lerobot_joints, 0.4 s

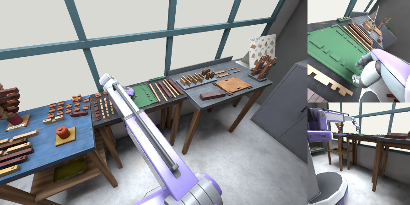R joints -11 97 188 -38 -102 94, 718 19 883, 0 -1 -100, 1 -100 1, 25, tips 14 28 122, 24 67 123, 6 68 123, -8 32 78, -18 32 70. Torso joints 502. Base. Camera 32 138 1487, 67 -30 -68, -41 -91 0
{"j1.pos": -11.4, "j2.pos": 97.1, "j3.pos": 187.9, "j4.pos": -37.6, "j5.pos": -101.9, "j6.pos": 94.3, "grip.pos": 26, "thumb_x.pos": 14.4, "thumb_y.pos": 27.9, "thumb_z.pos": 122.3, "index_x.pos": 23.7, "index_y.pos": 67.2, "index_z.pos": 123.2, "middle_x.pos": 6.0, "middle_y.pos": 67.9, "middle_z.pos": 123.2, "ring_x.pos": -8.3, "ring_y.pos": 31.6, "ring_z.pos": 78.2, "little_x.pos": -18.2, "little_y.pos": 32.2, "little_z.pos": 70.1, "t1.pos": 501.5, "forward.pos": 0.0, "left.pos": 0.0, "turn_left.pos": 0.0}

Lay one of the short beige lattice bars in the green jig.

{"j1.pos": -15.9, "j2.pos": 95.6, "j3.pos": 199.2, "j4.pos": -37.3, "j5.pos": -103.7, "j6.pos": 98.9, "grip.pos": 27, "thumb_x.pos": 14.5, "thumb_y.pos": 27.4, "thumb_z.pos": 122.2, "index_x.pos": 23.7, "index_y.pos": 68.4, "index_z.pos": 123.0, "middle_x.pos": 6.0, "middle_y.pos": 68.2, "middle_z.pos": 123.2, "ring_x.pos": -8.3, "ring_y.pos": 31.5, "ring_z.pos": 78.0, "little_x.pos": -18.0, "little_y.pos": 32.2, "little_z.pos": 70.1, "t1.pos": 501.5, "forward.pos": 0.0, "left.pos": 0.1, "turn_left.pos": 0.0}
